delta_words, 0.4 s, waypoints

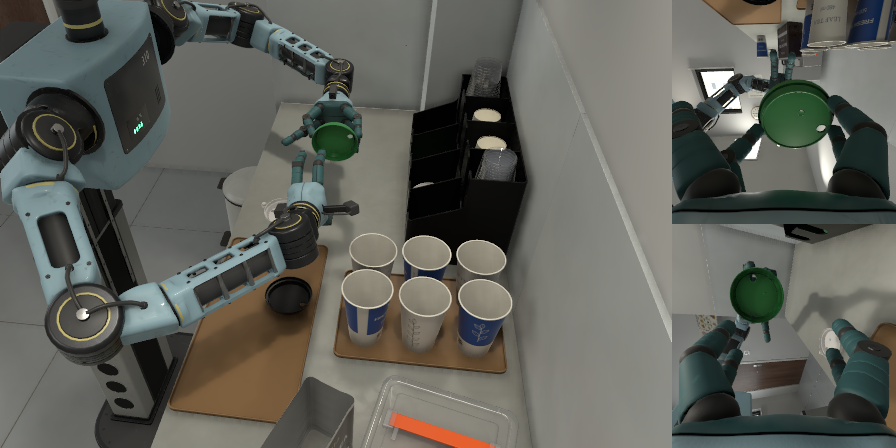R -38 645 827, 13 26 96, 12 95 -27, 100, tips 18 -58 131, 19 58 131, -19 58 131, -19 -58 131. L -15 632 960, -10 11 -99, 99 -4 -10, 112, tips 19 53 132, 19 -92 115, -19 -31 132, -19 61 131. Base. Camera 855, 0 67 74, 100 0 0

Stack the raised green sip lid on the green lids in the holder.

R left 13 down 27 near 25 tipnear 19 ccw 4 tipright 7 close 1i500500500m500500500r500500500 L right 34 down 9 away 35 tipaway 18 ccw 4 tipright 8t500495500m500514498r500495501 B500500500
